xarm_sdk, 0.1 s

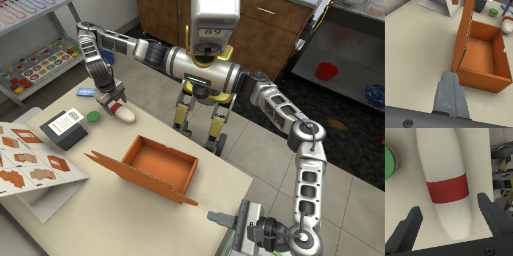R 297 -300 63, 0 0 -100, -98 18 0, 76. L 570 222 185, 4 -86 -51, -100 -4 0, 0. Base. Camera 642 175 728, -48 -17 -86, -38 93 3
right.set_servo_cartesian([297.3, -299.6, 62.9, -179.8, 0.2, -100.6])
right.set_gripper_position(590)
left.set_servo_cartesian([570.3, 222.4, 185.3, -179.5, -59.6, -88.2])
left.set_gripper_position(0)
base.move(0.0, 0.0, 0.0)

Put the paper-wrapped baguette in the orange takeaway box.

right.set_servo_cartesian([293.3, -314.7, 39.3, -179.8, 0.1, -100.9])
right.set_gripper_position(566)
left.set_servo_cartesian([570.2, 221.7, 185.4, -179.5, -59.6, -88.2])
